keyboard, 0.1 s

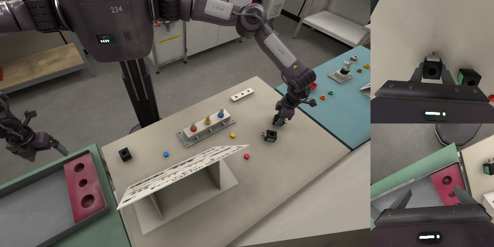R -528 618 302, -1 100 0, 98 1 18, 110. L 454 739 547, 0 100 0, -31 0 -95, 42. Base. Camera 1620, -2 81 58, 100 2 0

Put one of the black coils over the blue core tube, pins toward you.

L> a6 r17 q3 x10
